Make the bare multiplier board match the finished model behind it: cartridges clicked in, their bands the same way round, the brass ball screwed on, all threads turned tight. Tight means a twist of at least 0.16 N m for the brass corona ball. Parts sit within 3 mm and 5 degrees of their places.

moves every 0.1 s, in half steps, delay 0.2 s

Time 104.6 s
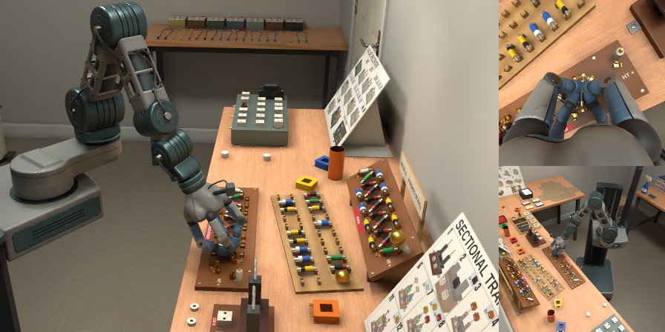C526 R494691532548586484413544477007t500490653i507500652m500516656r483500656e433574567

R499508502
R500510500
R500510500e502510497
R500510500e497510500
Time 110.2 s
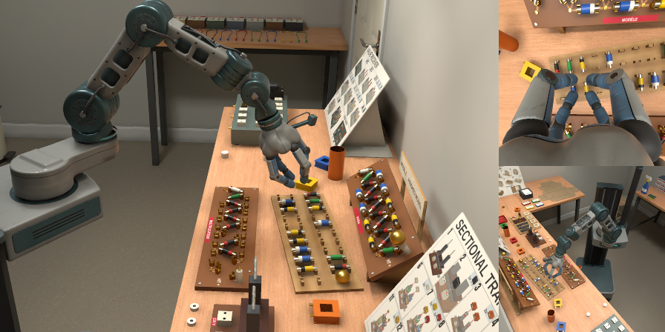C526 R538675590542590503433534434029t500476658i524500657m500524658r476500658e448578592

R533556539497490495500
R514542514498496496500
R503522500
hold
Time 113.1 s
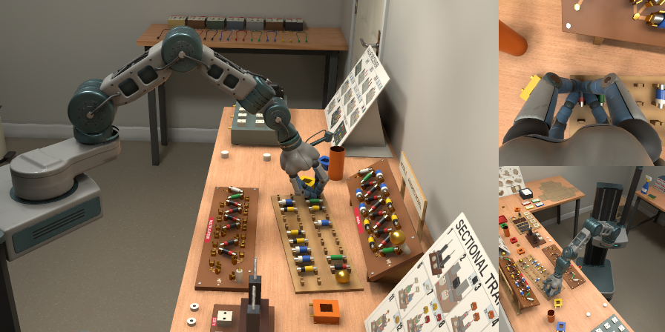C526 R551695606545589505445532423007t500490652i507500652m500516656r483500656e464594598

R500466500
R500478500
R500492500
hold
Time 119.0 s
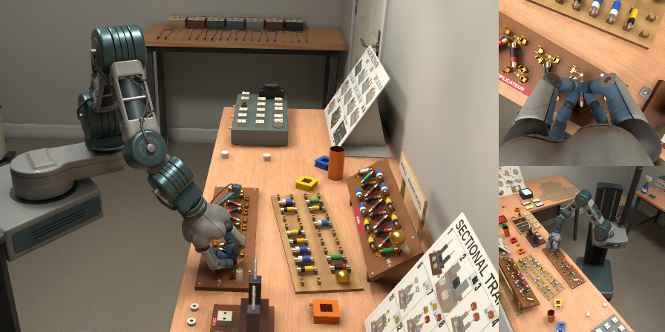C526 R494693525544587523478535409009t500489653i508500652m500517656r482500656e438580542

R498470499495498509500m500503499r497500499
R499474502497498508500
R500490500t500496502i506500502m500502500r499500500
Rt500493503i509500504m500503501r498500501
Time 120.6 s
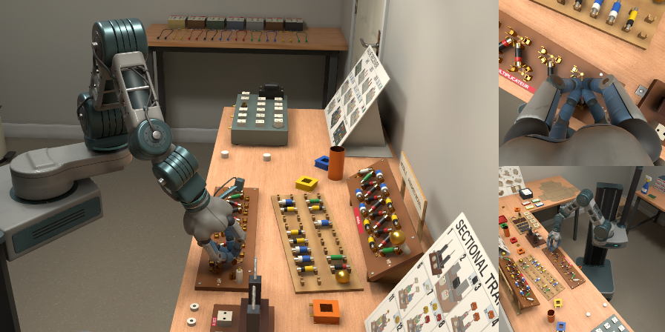C526 R493690525540589521477532408006t500488658i512500658m500513658r487500658e438578546

R502524501m500498500
R502522501i499500499
Rm500497499r503500498
hold
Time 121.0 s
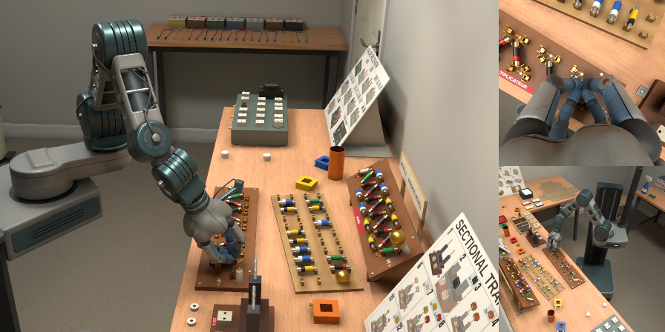C526 R493691525540589521477532408006t500488658i512500658m500513658r487500658e438579545

Rr504500499
R503516500m500496499
R502498501m500497500r505500500
R503478502t500494500i505500500m500503500r498500500
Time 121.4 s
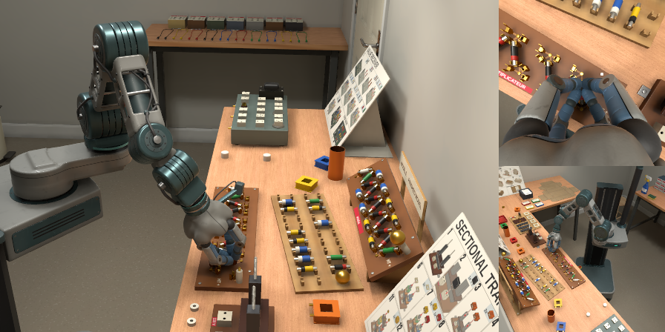C526 R493692525540589521477532408006t500488658i512500658m500512657r487500657e438579544

R512444514498502499500t500488500i511500500m500511499r491500499
R524418531496506499500m500512499r489500498
R551426568489512501500i508500500m500509500r491500500
R577446599482516501500
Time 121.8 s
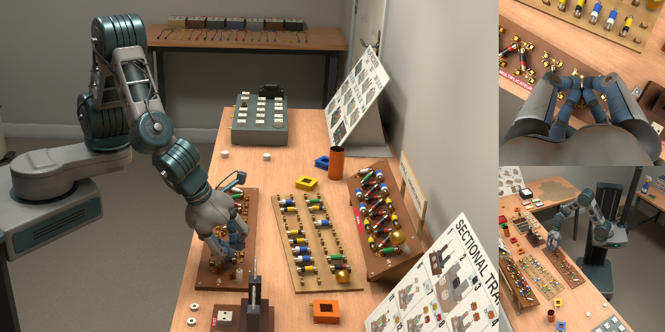C526 R495684527540589520476531408019t500480658i518500658m500518657r483500658e437576548

R589466616481518498500
R591480618484520498500r499500500
R592490616493520499500
R595498616501520498500
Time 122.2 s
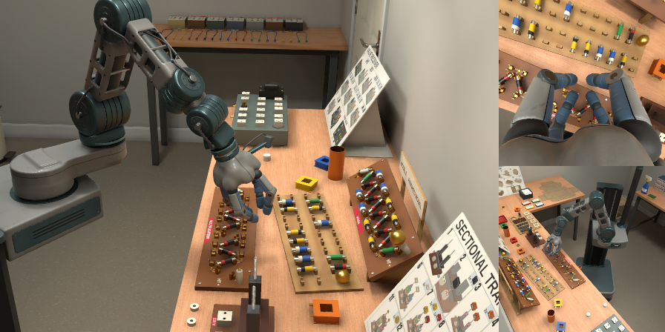C526 R511673547542591505465521409029t500476658i524500658m500524658r477500658e435570570

R595504616507518498500
R595510616510516497500
R593520614512516497500
R588532611514514496500
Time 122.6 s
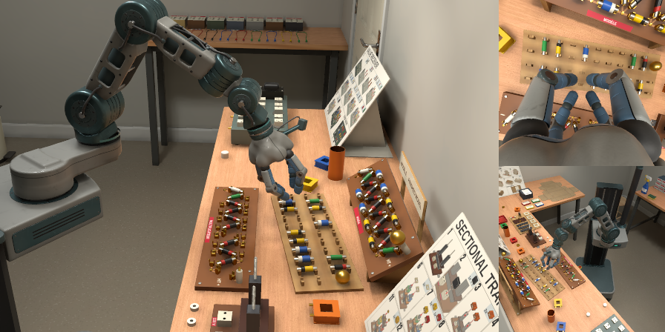C526 R532673572542591500452522415029t500476658i524500658m500524658r476500657e443574583

R573550591511510496500
R555564569508508496500
R533558539505506497500
R516542515
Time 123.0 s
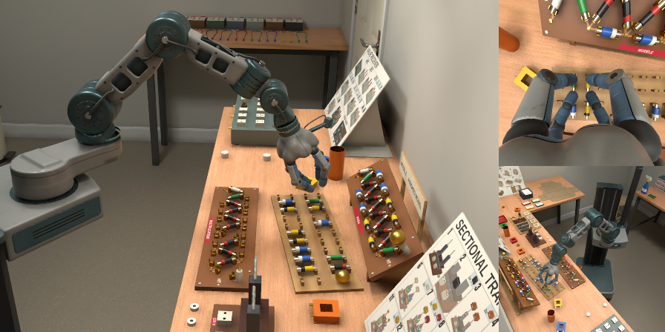C526 R549681593544590503445530422029t500476658i524500658m500524658r476500657e457584591

R503522500
R500510497
hold
hold
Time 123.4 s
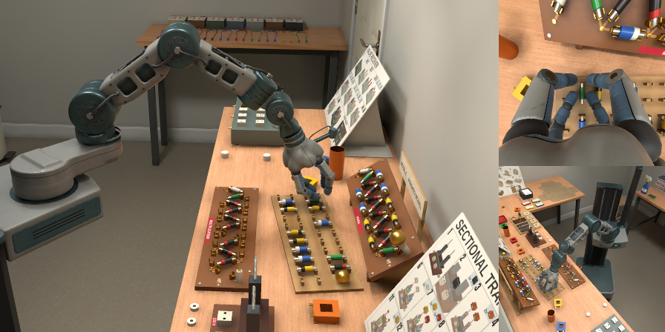C526 R552689597545589504444532424029t500476658i524500658m500524658r476500657e463590593

hold
hold
R500514500500498500500
R500526500
R500530500e506520502
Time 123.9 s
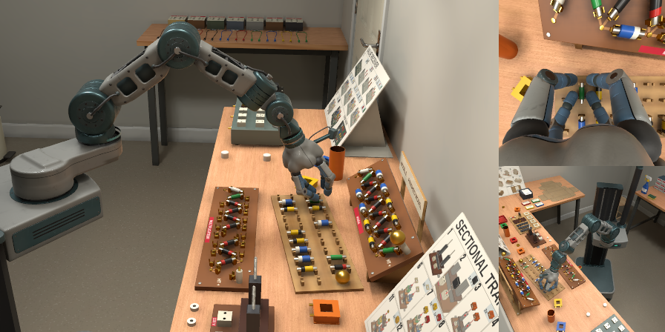C526 R552689597545589504444532423029t500476658i524500658m500524658r476500657e463590593

R498526499
R498514499
R500506500
hold
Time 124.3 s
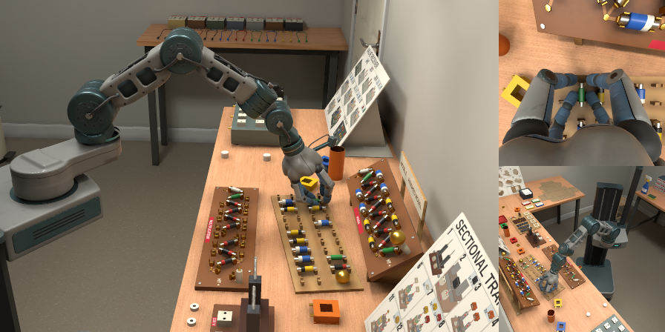C526 R552694597545589504445532423028t500476658i524500658m500523657r477500657e464594593

Rt500506500i494500500m500496501r504500501
hold
Rt500506500i494500500m500496501
Rt500503499m500499500r501500500
Rt500506496i491500495m500491495r509500495
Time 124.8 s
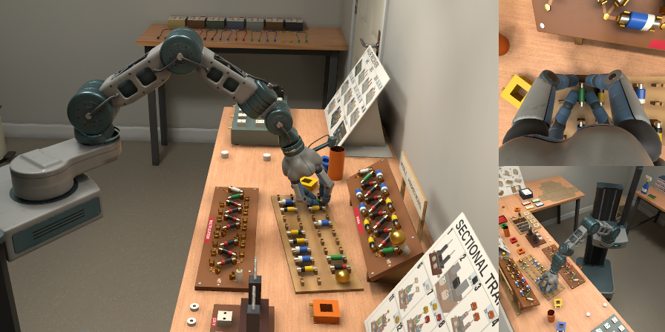C526 R552695597545589504445532423021t500480658i521500658m500520657r480500657e464594593

Rt500513492i480500488m500479488r521500488
Rt500520488i470500479m500468479r532500479
Rt500517489i474500480m500467477r533500477
Rt500514491i478500484
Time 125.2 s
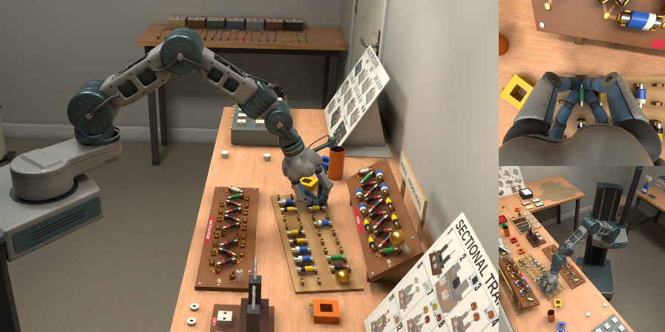C526 R552695597545589504445532423011t500488654i511500654m500518656r482500656e464594593

Rr532500478
R500496500
R500486500
R500474500
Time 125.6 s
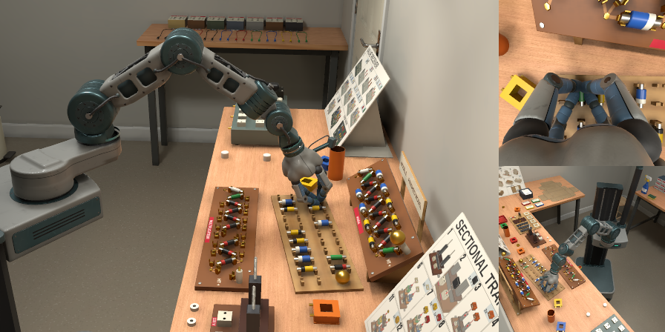C526 R552695597545589504445532423007t500490653i507500652m500516656r483500656e464594593

R500464500
R500468500
Rm500469478
hold
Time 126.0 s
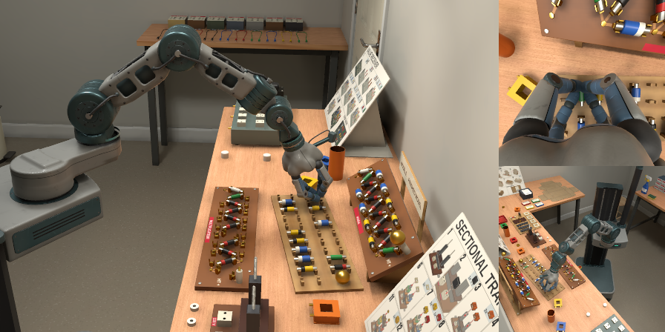C526 R552690597545589504445532423007t500490653i507500652m500516656r483500656e463592593

hold
hold
R500482497499494502500
R495464491498488503500
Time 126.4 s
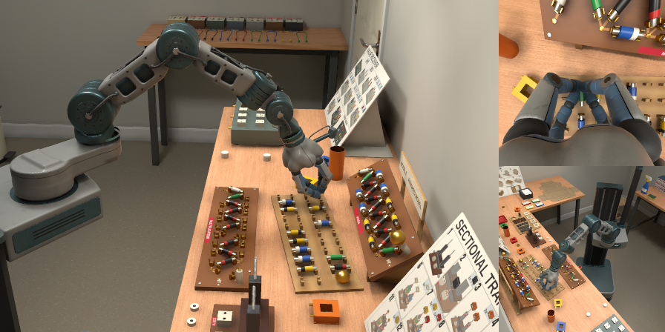C526 R552688597545589504445532423007t500490653i507500652m500516656r483500656e462591593

R476446466491474508500
R456440440484458513500
R440448417482440519500
R430464404483428522500
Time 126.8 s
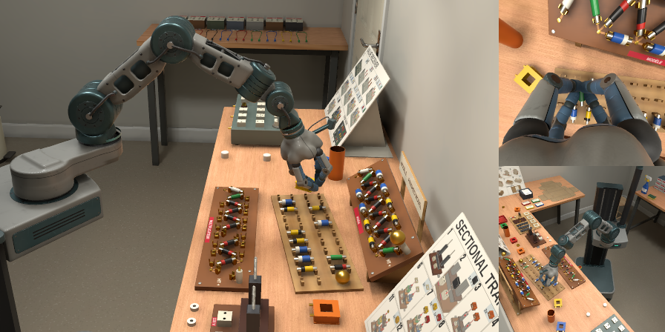C526 R548680592540591506455526414007t500490653i507500652m500516656r483500656e460587591

R432478403485422522500
R434486407488420521500
R435492411491418521500
R439496413495418522500
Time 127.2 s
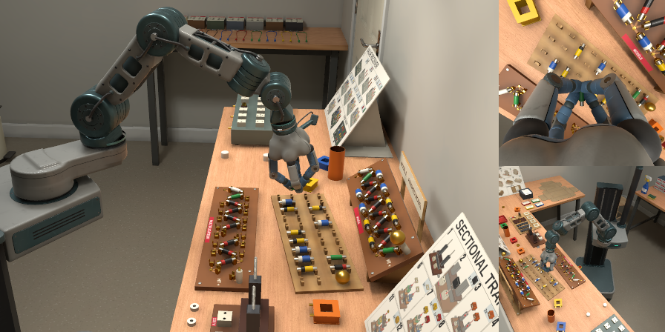C526 R534673573523597511502511401007t500490653i507500652m500516656r483500656e455579579

R439500416499418520500
R440502417505420519500
R442504419509422517500
R444506420513424516500
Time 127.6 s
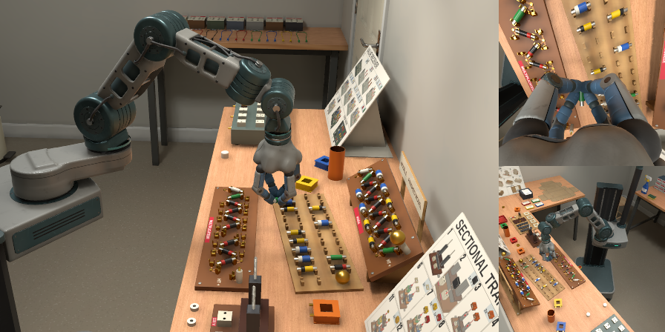C526 R520672555501599515557512419007t500490653i507500652m500516656r483500656e456579567

R445508424514428514500
R447510428516434512500
R451514433517440511500e518522461
R452518434518446509500
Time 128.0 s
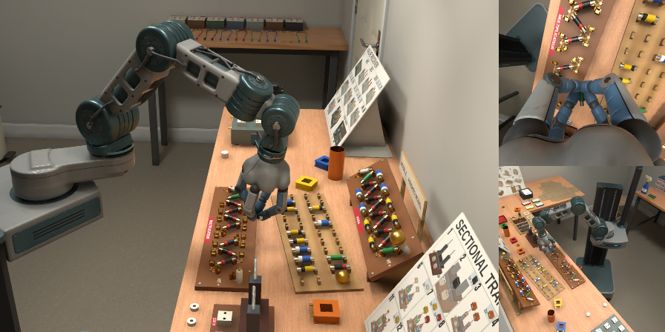C526 R507673538481596520589525461007t500490653i507500652m500516656r483500656e460581554

R453526437519450508500
R454534436519452508500
R459548442519456508500
R466558453518462506500
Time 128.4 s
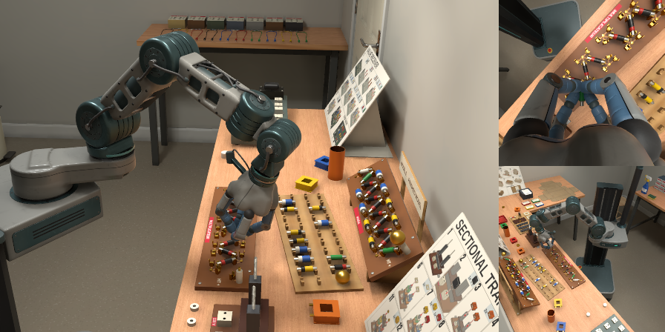C526 R497677524467592523594533502007t500490653i507500652m500516656r483500656e463585545

R478556470512472504500
R490542487506482502500
R497526498
R500514500500498500500
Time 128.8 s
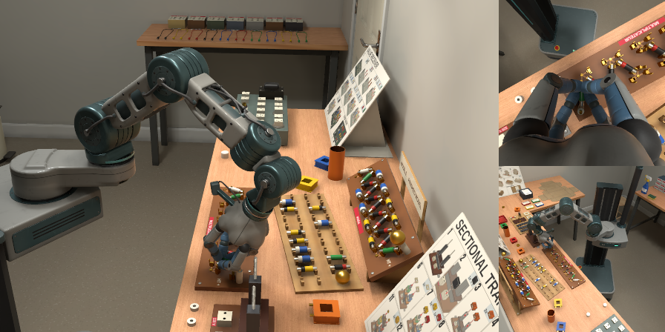C526 R490689516457587525589535529007t500490653i507500652m500516656r483500656e468591535

hold
R500500500
hold
hold
R499504502500506500500
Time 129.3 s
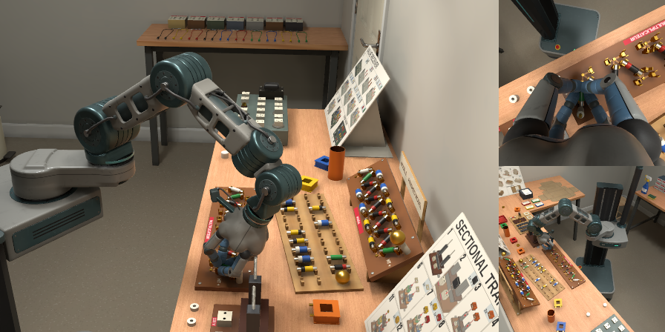C526 R490691516457587524588535531007t500490653i507500652m500516656r483500656e469593533

R499506502500514500500
R500508500
R500508500
R500510500
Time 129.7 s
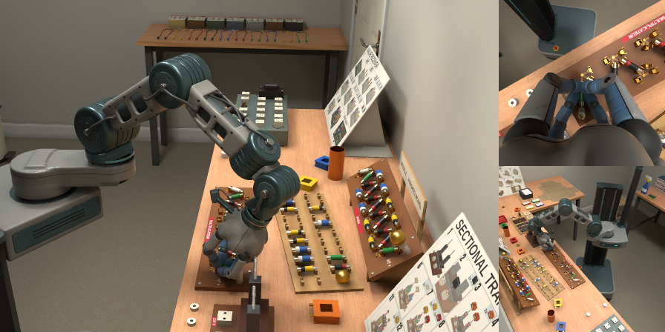C526 R490692516458587526590535526007t500490653i507500652m500516656r483500656e469594533

R500510500m499469479
Rm499469479
Rm499469479
Rm499469479r532499478
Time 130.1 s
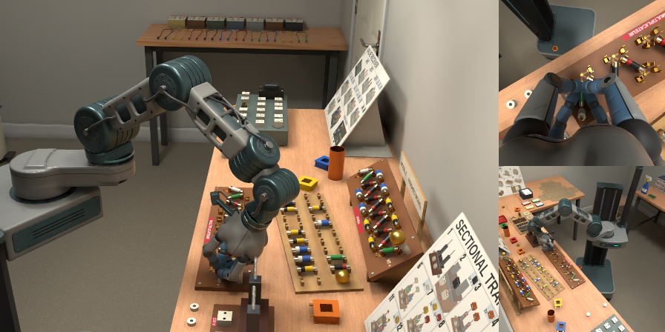C526 R490693516458587527590535526007t500490653i507500652m500516656r483500656e469594532

Rm499469479r532499478
Rm499469479r532499478
R500498500m499469479r532499478
R500492500m499469479r532499478
R500490500m499469479r532499478
R500488500m499469479r532499478
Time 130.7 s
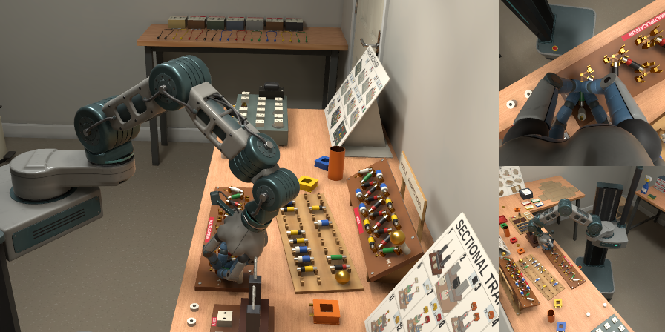C526 R490693516458587527590535526007t500490653i507500652m500516656r483500656e469594532

R500496500m499469479r532499478
R500504500m499469479r532499478
R500508500m499469479r532499478
R500508500m499469479r532499478
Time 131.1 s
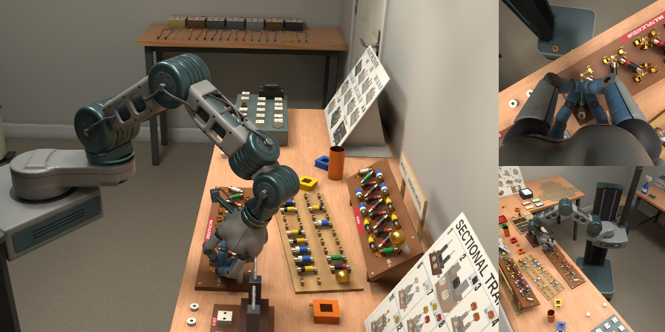C526 R490692516458587527590535526007t500490653i507500652m500516656r483500656e469593533

R500508500m499469479r532499478
R500510500m499469479r532499478
Rm499469479r532499478
R500508500m499469479r532499478
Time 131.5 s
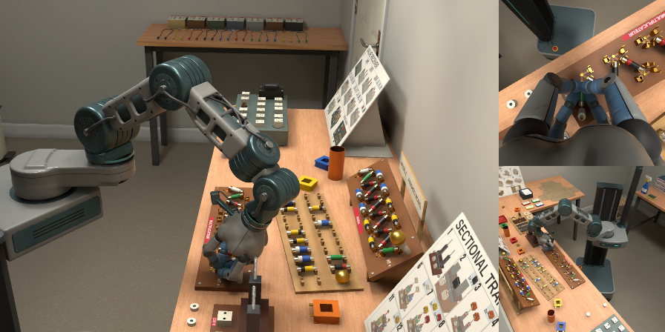C526 R490693516458587527590535526007t500490653i507500652m500516656r483500656e469594532

Rm499469479r532499478
Rm499469479r532499478
R500506500m499469479r532499478
R500498500m499469479r532499478
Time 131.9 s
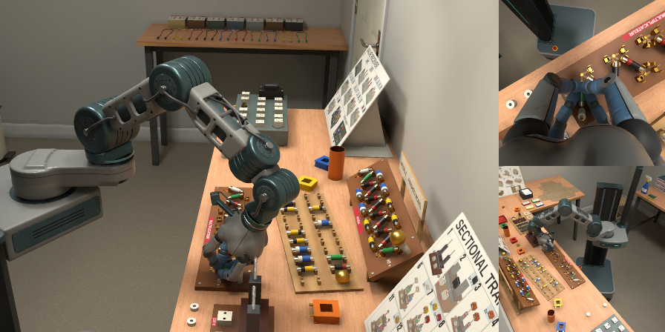C526 R490693516458587527590535526007t500490653i507500652m500516656r483500656e469594532

R500492500m499469479r532499478
R500490500m499469479r532499478
R500488500m500468478
hold
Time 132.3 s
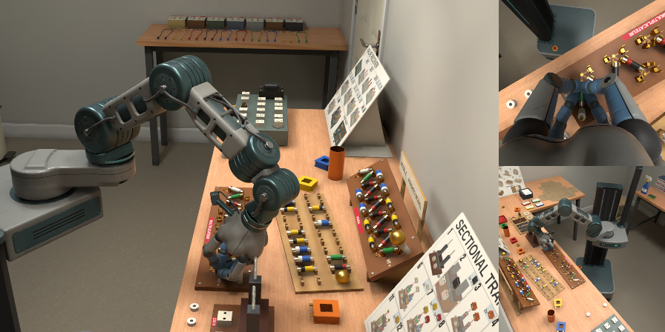C526 R490693516458587527590535526007t500490653i507500652m500517656r483500656e469594532

R501500498
R500508500
R500510500
R500510500
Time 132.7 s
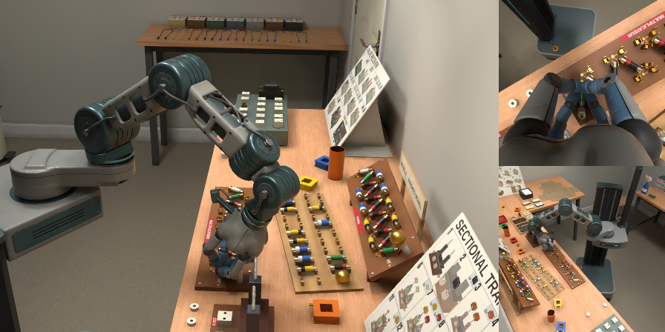C526 R490692516458587527590535526007t500490653i507500652m500516656r483500656e469594533

R500510500
R500510500
hold
hold
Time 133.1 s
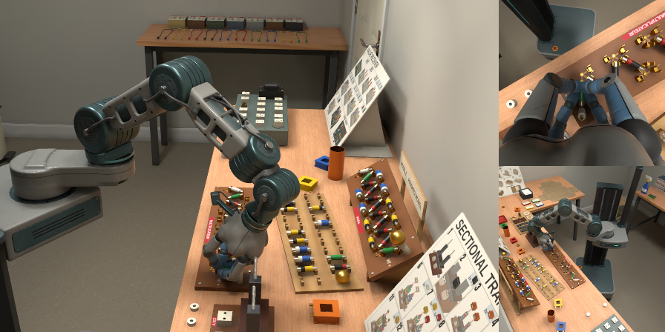C526 R490693516458587527590535526007t500490653i507500652m500516656r483500656e469594532

R500504500t500511494i483500489m500475485r525500485
R500500500t500504498i494500497m500491496r509500496
R500498500t500499500i501500500m500501500r499500500
R500496500t500497500i503500500m500503500r497500500
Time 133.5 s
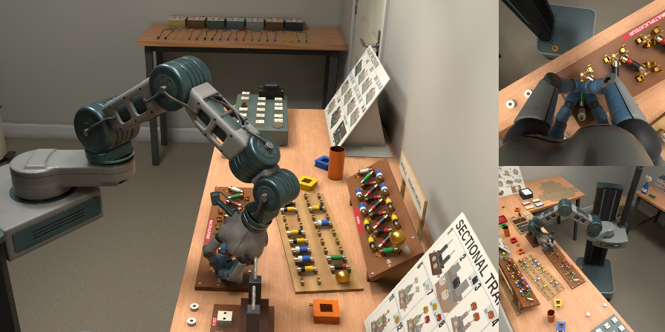C526 R490693516458587527590535526008t500490653i507500652m500517656r483500656e469595532

R501484498497500495500t500496499i504500499m500504499r496500499
R504470498495498491500i503500499
R503474500
Rt500495503i506500503m500502501r499500501
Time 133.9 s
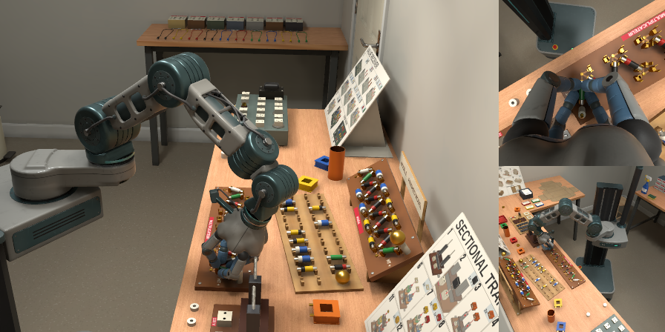C526 R490691515461588525591533525016t500486653i511500652m500521656r479500656e468593533

R500500500500500500500t500493503i509500504m500502501r498500501
Rt500497504i504500505m500498501r502500501
Rt500507503i496500504m500490501r510500501
Ri493500502
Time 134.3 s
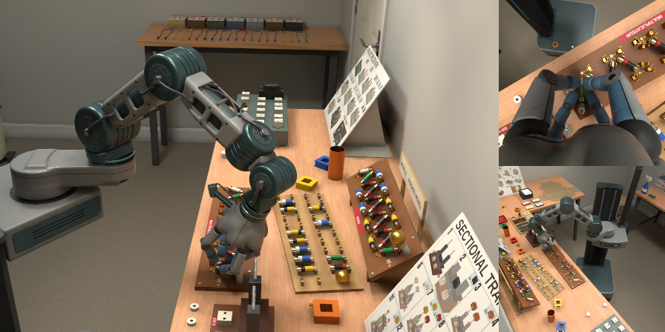C526 R490689515462589524591532526024t500480655i518500655m500523657r477500657e467590535

Rt500501499i498500499m500497499r503500499
Rt500510494i484500492m500484492r515500492
Rt500505498i495500498m500494498r505500498
Rt500513494i483500491m500483491r517500491
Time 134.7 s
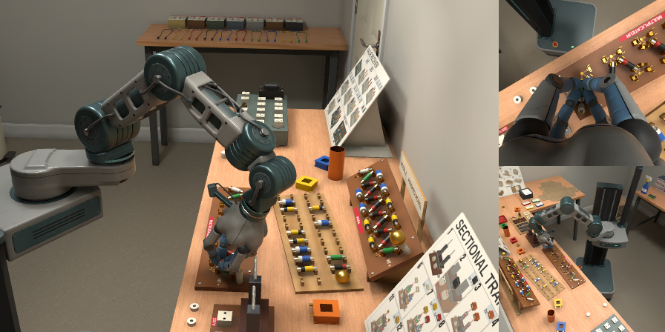C526 R490689516462589524591532526010t500486657i513500657m500515657r485500657e466590535

Rt500507498i492500496m500491496r508500497
Rt500502500i498500500m500499500r501500500
Rt500501500i499500500m500499500
Rm500499499
Rt500499501i501500501m500500501r500500502
Rt500502499i497500499m500497499r502500499
R500506500i497500498
R500512500t500501500i499500500m500499500r501500500
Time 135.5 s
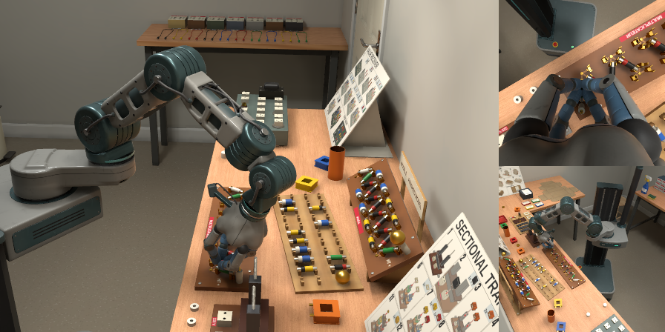C526 R490689515462589524591532526006t500488658i512500657m500513657r487500657e466590535

R500514500
R499516502
R499522502
R499526502i499500500m500499500
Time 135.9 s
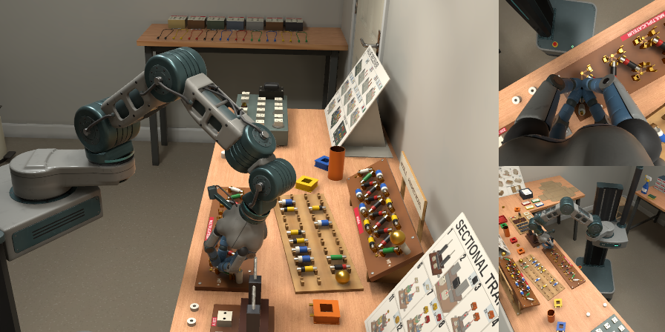C526 R490690515462589524591532526006t500488658i512500658m500512657r488500657e467591534

hold
Rm500498500
Rr501500501
hold
R499522502
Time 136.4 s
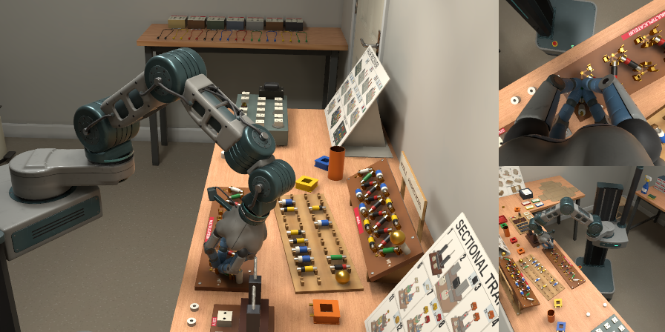C526 R490691515462590524591531526006t500488658i512500658m500512657r488500657e467591534

R499508502
R500488503500500500500t500495499i505500499m500504500r494500501
R507450501497506495500t500484499i516500499m500516500r481500501
R520414501492514491500r483500500
R550412498488524483500r489500500
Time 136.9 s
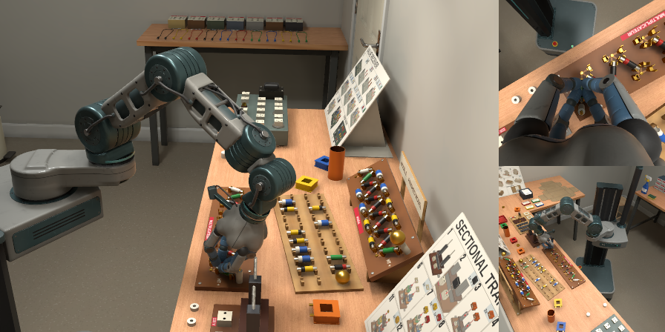C526 R491689516463590524592531525010t500485658i514500658m500514658r486500658e467590534

R583432494486532476500i505500500r497500499
R605454493485542470500
R615474494484548465500
R626490492487554459500
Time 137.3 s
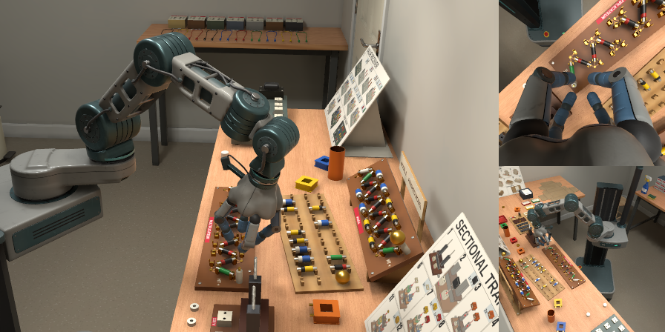C526 R504672515480596520598519504037t500472657i528500657m500528658r472500658e461584539

R639500492492560453500
R641516492497560452500
R637532494502556453500
R613554495504544460500
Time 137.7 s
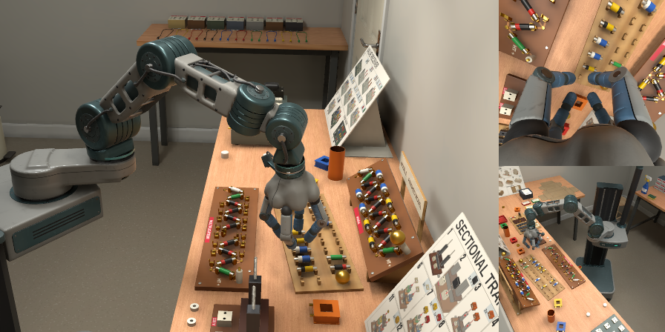C526 R532671512516598512593489464038t500472657i528500657m500528658r472500657e462586539

R583566494503534467500
R547560496503522477500
R518544499503512487500
R504524498501504493500
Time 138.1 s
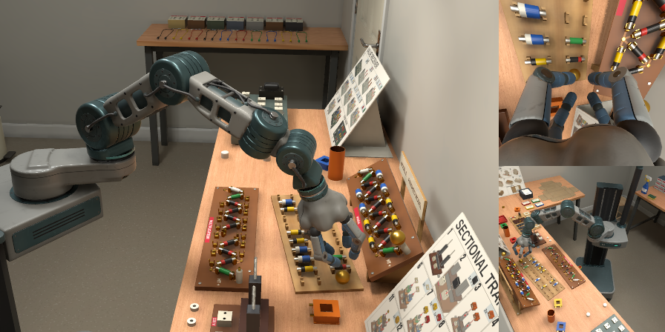C526 R555682511543590505572469438038t500472657i528500657m500528658r472500657e468594538

R501510498
hold
hold
R497506500
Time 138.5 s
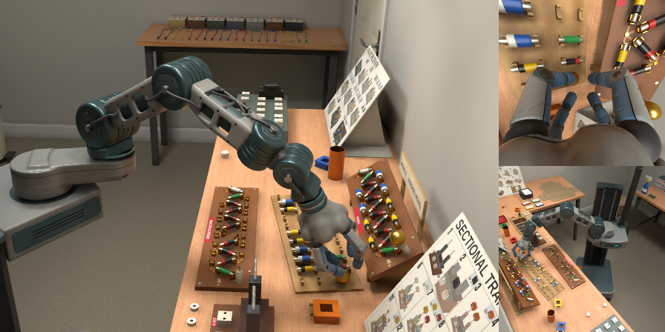C526 R556686511547588505569467436038t500472657i528500657m500528658r472500657e469596538

R494510501
R494516501
R494518501
R494520501
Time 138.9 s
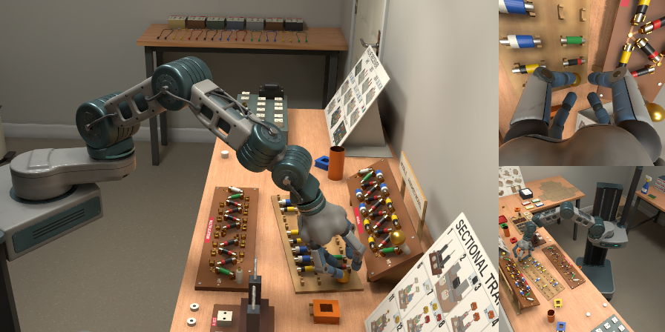C526 R555688511547588505569467436038t500472657i528500657m500528658r472500657e469596538

R494522501
R497524500
R500522500
R500514500
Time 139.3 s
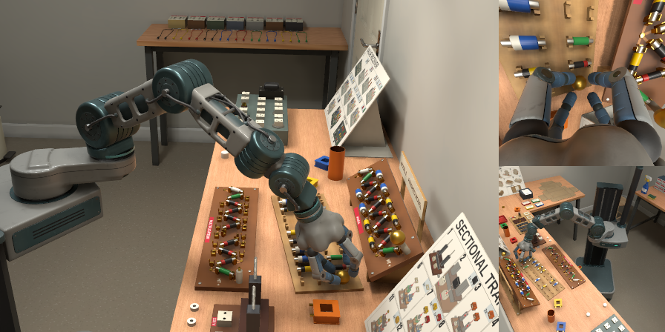C526 R554692511547588505569467436038t500472657i528500657m500528658r472500657e470598538

hold
hold
Rt500504500i495500500m500494499r504500500
hold
Rm500494500
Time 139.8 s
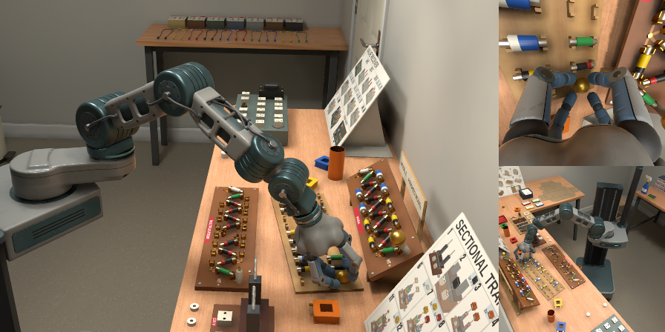C526 R554694511547588505569467436037t500472657i528500657m500528658r473500657e470599537

Rt500503500i496500500m500496500r504500500
Rt500499500i499500500m500501500r499500500
Rt500503499i493500497m500494497r506500498
Rt500507497i487500494m500488494r511500495
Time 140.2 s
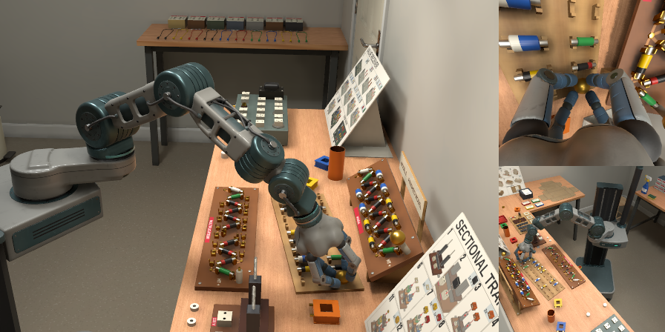C526 R554694511547588505569467436027t500477657i523500657m500522657r477500657e470599537

Rt500509496i485500493m500485493r515500493
R500498500
R500488500i486500493
R500474500
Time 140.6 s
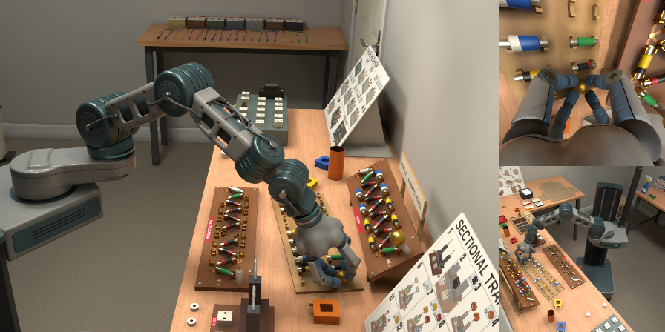C526 R554695511547588505569467436023t500478656i521500657m500521656r479500656e470599537

R500460500
R500454500
R500468500t500508496i484500492m500485492r515500492
Rt500510495i482500490m500483491r517500491
